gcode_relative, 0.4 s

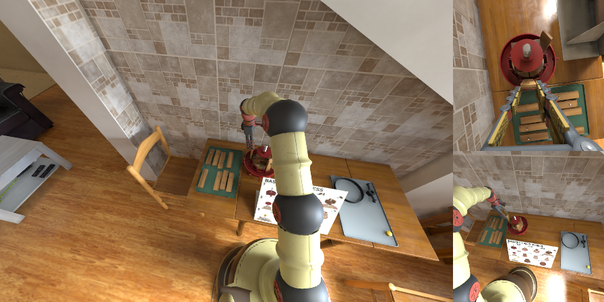R 718 101 981, -4 -18 -98, -98 19 1, 34. Base. Camera 55 201 1749, 61 5 -79, 9 -100 0

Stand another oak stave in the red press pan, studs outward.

G91 G1 X48.1 Y-28.4 Z0.2 A0.0 B-0.2 C-35.1 S24.9
